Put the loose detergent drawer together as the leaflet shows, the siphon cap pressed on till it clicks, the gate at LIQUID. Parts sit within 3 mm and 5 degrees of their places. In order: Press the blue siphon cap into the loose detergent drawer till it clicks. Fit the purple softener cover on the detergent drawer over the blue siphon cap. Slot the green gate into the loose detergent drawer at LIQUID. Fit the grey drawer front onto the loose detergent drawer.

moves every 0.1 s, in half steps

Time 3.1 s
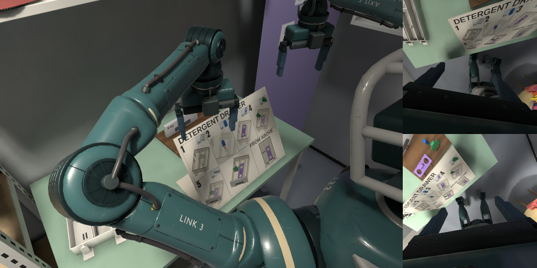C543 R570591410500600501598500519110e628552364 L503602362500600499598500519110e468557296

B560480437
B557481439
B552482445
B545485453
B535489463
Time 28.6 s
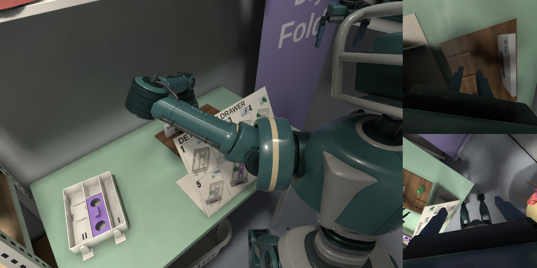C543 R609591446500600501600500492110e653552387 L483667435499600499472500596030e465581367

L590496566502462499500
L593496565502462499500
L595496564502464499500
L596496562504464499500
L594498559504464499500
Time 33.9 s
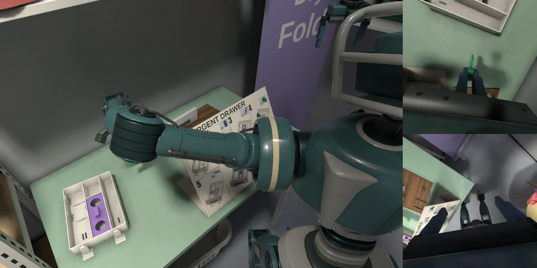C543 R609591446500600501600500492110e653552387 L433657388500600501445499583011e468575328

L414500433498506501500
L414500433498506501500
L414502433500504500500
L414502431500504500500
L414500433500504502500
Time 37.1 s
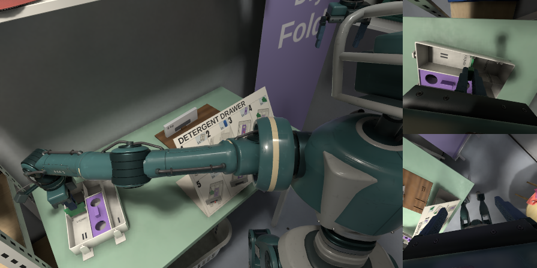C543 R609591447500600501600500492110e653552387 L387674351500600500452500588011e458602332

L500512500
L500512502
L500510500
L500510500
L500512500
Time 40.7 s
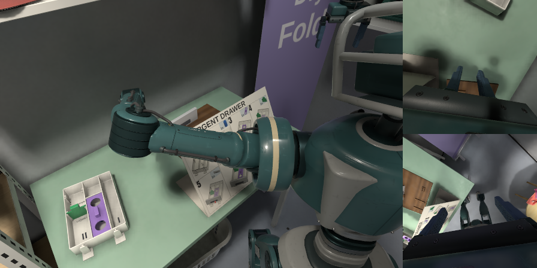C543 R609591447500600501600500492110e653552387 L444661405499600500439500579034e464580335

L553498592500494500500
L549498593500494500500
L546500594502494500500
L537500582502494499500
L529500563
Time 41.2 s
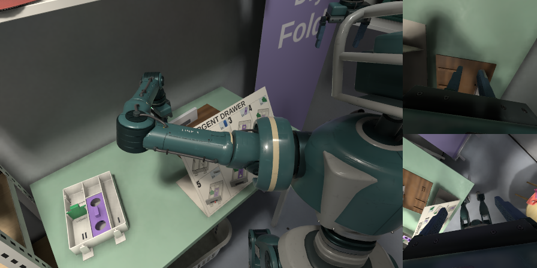C543 R609591447500600501600500492110e653552387 L456661428500600500435500576034e458595352

L524500552500498500500e488620547
L524502552500496500500e502664556
L526502558500494500500e522646574
L531498566500496500500e536598584
L536496569500498502500e540556585
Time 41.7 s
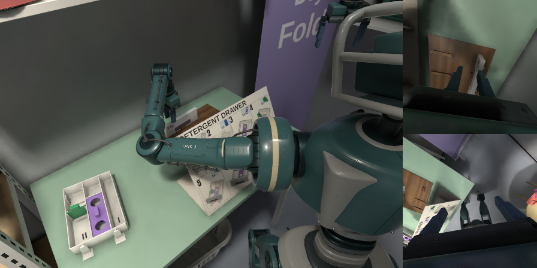C543 R609591446500600501600500492110e653552387 L462661444501600500432500573034e460628370

L540502578500496502500e540522585
L540504585501496502500e541504581
L530508568e532496560
L520514542502498500500e518492534
L510512519
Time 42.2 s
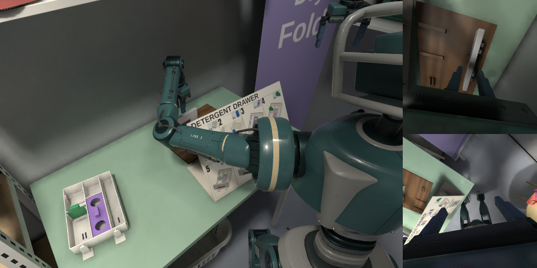C543 R609591447500600501600500492110e653552387 L470663460500600500430500571034e469630388

hold
hold
hold
hold
Le493484496
Le489472495
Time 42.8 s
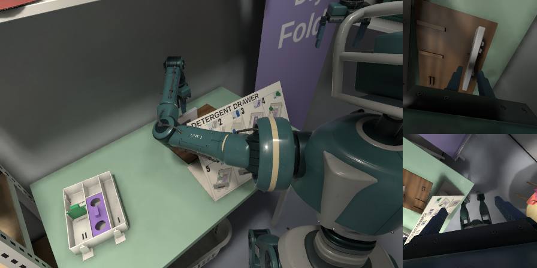C543 R609591447500600501600500492110e653552387 L470664460500600500430500571034e469629388

L498498501e489470493
Le489466493
Le491466496
L498498500e493470496
Le495474497
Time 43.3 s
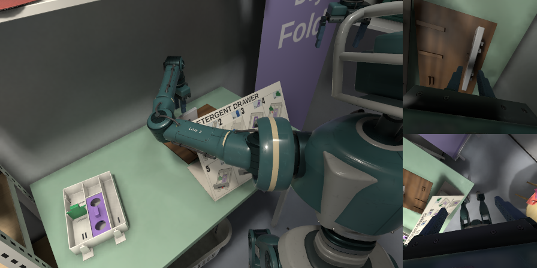C543 R609591447500600501600500492110e653552387 L470664460500600500430500571034e466620387

Le495472497
Le496474499
L500498500e497474497
Le496474499
Re500502500 Le499472498
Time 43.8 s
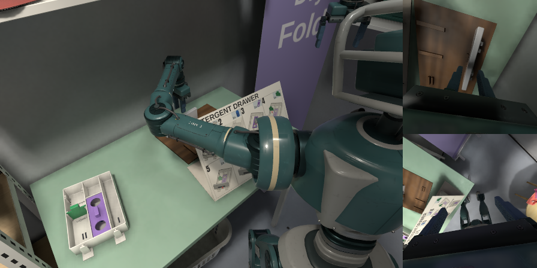C543 R609591446500600501600500492110e653551387 L470664460500600500430500571034e466613386

L500500500500500502500e500474498
Le502472499
L500498500e501476496
Le502474499
Le504470501
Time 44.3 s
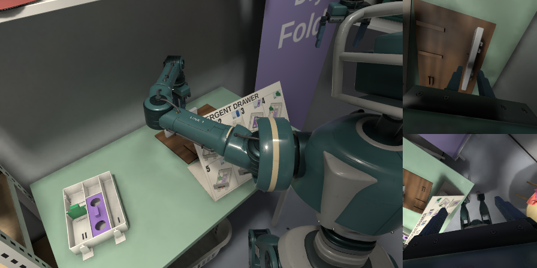C543 R609591447500600501600500492110e653552387 L470664460500600500430500571034e466606386

Le504474501
Le505472503
L498500501e508468502
Le508472502
hold
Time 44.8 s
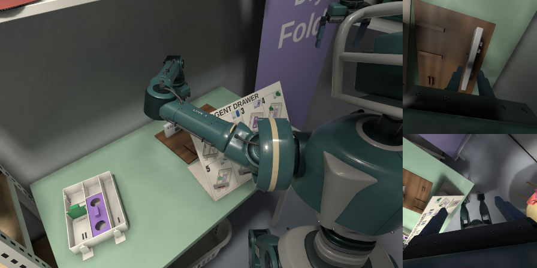C543 R609591447500600501600500492110e653552387 L470664461500600500430500571034e467598386

hold
hold
L500522500502502500500
L501544502502504500500
L501552502e498528508
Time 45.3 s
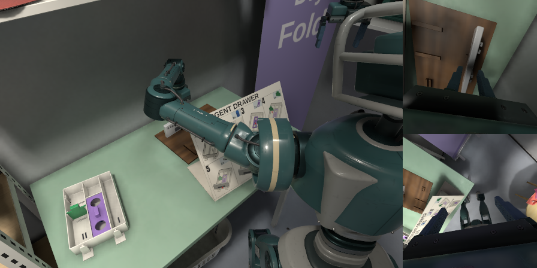C543 R609591446500600501600500492110e653552387 L470668461500600501431499572034e467599387

L501548502500502500500e498532508
L500542500
L500534502
L500520502
hold
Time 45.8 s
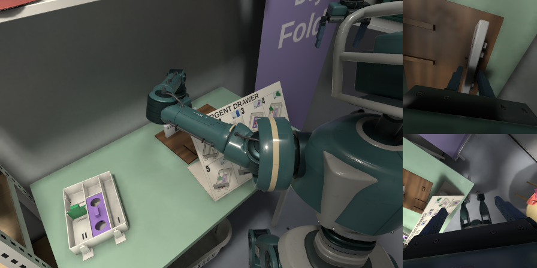C543 R609591447500600501600500492110e653552387 L470678461500600500431499572034e467605388

hold
L500498500500500500466
hold
hold
hold
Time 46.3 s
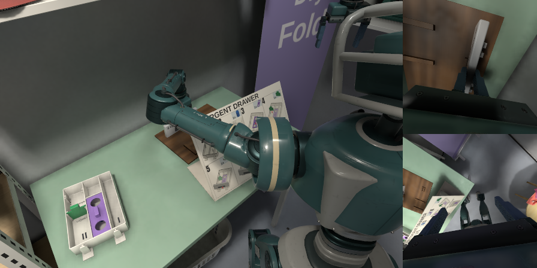C543 R609591447500600501600500492110e653552387 L470678461500600500431499572016e467605388

hold
hold
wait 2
L500476500
L500452498500502500500
L500446498500512500500
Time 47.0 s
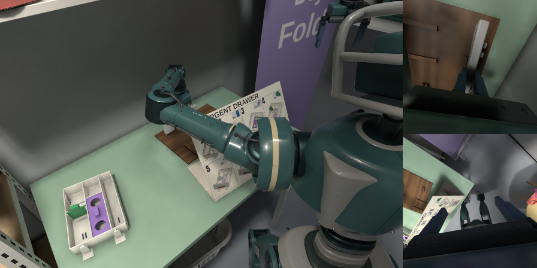C543 R609591447500600501600500492110e653552387 L470672461500600501432499574015e467603387

L500456500500524500500
L500470500498532500500
L500476500500536500500
L500480500500536500500
L500480500500536500500
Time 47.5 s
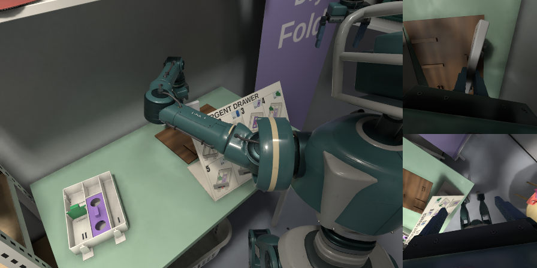C543 R609591446500600501600500492110e653552387 L470664461500600501458499591015e466602386

L500480500500536500500
L500478500500536500500e502486500
L500478498500536502500e502486500
L502478499500536502500
L502480499498536500500
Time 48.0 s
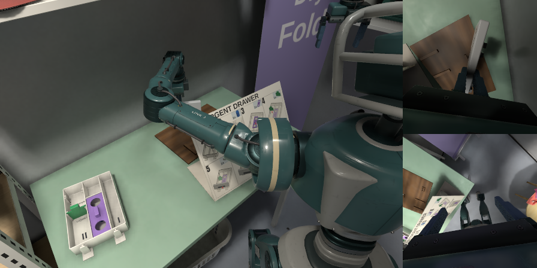C543 R609591447500600501600500492110e653552387 L470659461499600501492499600015e467600385

L502480499498536500500
L503480497500536500500
L503480497500538500500
L505482495500536500500
L508486494500532502500
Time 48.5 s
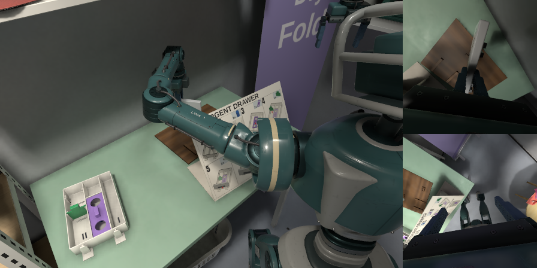C543 R609591447500600501600500492110e653552387 L471654460500600501526499597015e466599385

L508492494500526502500
L506496493500518500500
L503498495500510500500
hold
hold
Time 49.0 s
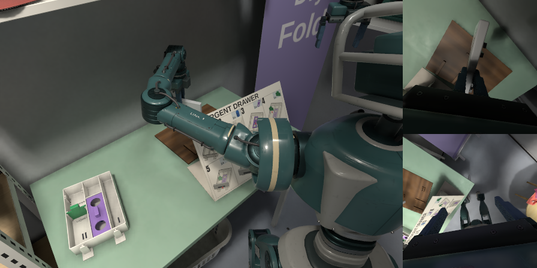C543 R609591447500600501600500492110e653552387 L472653459499600501537499593015e466599383

R486520507500500500460
R467540514500500500460
R454556519500500500460
R449564522500500500460
R447568524500500500460e460526529
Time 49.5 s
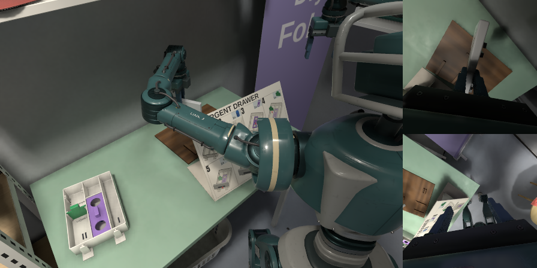C543 R599604451500600501600500492076e648556392 L472653459499600501537499593015e466599383

R447566524500500500460
R447566524500500500460e466542537
R447568524500500500460
R452572519500500500460
R458574512500500500460e480544530 L500500500
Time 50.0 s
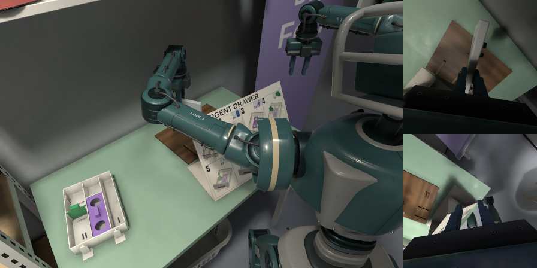C543 R585623456501600500600499492031e637567400 L472653459499600501537499593015e466599384

R466576506502500500464
R473574501
R480564497
R487548495500500502500
R495526497
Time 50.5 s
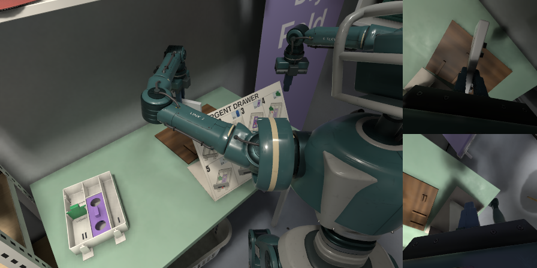C543 R579639456500600500600500492000e635575405 L472653459499600501537499593015e466599384

hold
hold
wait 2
R489500493
R477500486
R470500480e489508503
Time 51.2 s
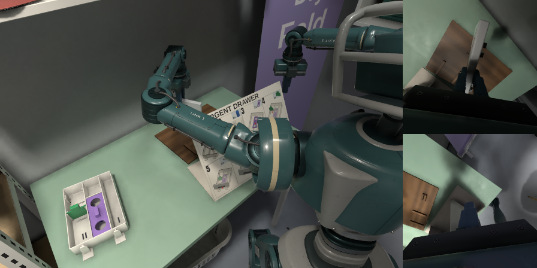C543 R577640454500600500600500492000e634575405 L473653459499600501537499593015e466599384

R468500479
R470500482
R470500482
R470500482
R470500480
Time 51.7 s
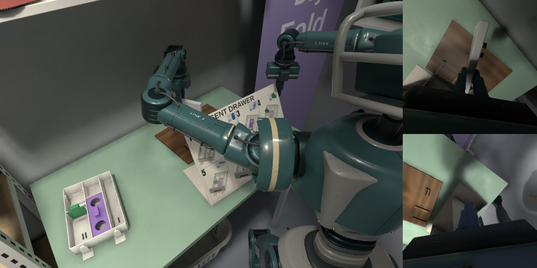C543 R569640449500600500600500492000e629576405 L472653459499600501537499593015e466599384

R470500480
R470500482
R471500482
R477498486
R502486500
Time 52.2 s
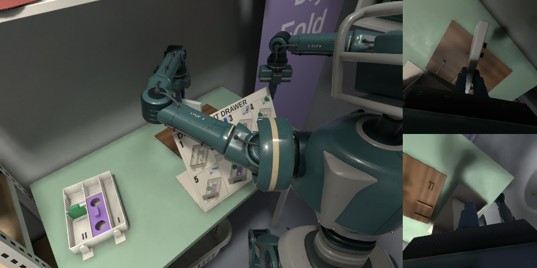C543 R561640444500600500600500492000e624576403 L472653459499600501537499593015e466599384

R526472513
R544448507
R548430491500500500540
R549416479500500500540e546446475
R548416475500500498540
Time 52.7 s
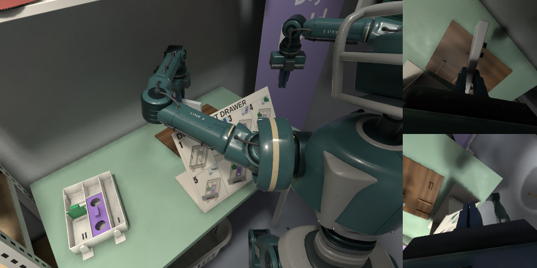C543 R572624444499600500600501492008e634568400 L473653459499600501537499593015e466599384

R538432479500500498540
R527454484498500500540
R514478493498500500540
R504494499500500500540
R500500500500500500540
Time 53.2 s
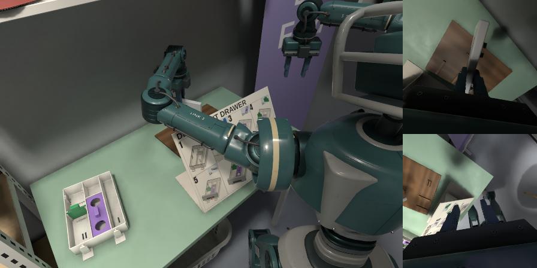C543 R578614440500600500600500492053e640562397 L473653459499600501537499593015e466599384

R500500500500500500540
R500500500500500500540
R500500500500500500540
hold
B500500504
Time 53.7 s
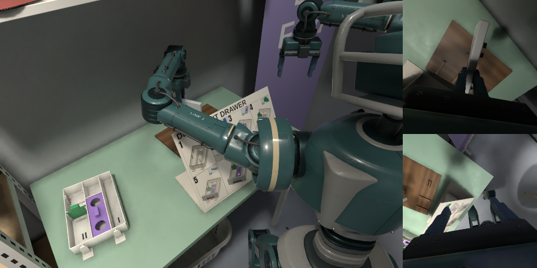C543 R578614440500600500600500492098e640562397 L472653459499600501537499593015e466599384

B500500512
B500500523
B500500534
B500500544
B500500553
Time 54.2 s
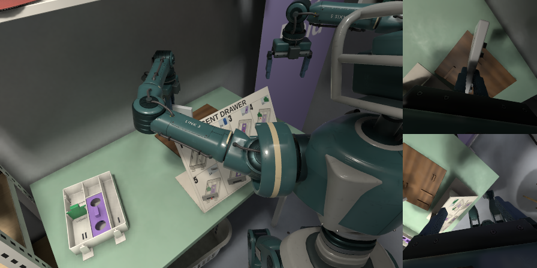C543 R567614439500600500600500502110e633562402 L460653447499600501527499596015e461599371

B500500561
B500500567
B500500572
B500500576
B500500579
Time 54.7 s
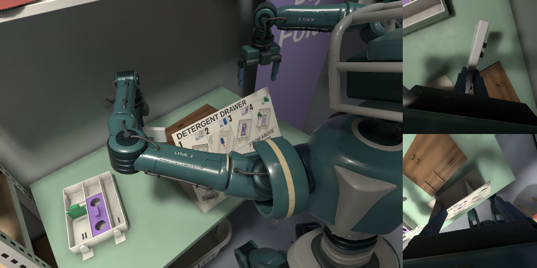C543 R540614430500600500596500528110e613562410 L435653410499600501502499600015e455599337

B500500579
B500500578
B500500575
B500500572
B500500566
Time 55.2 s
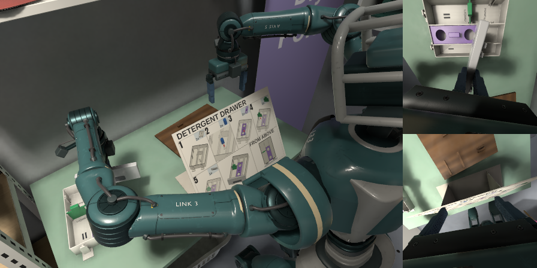C543 R514614411500600500584500554110e590562414 L419653362499600501473499596015e459599298

B500500560
B500500551
B500500542
B500500532
B500500521
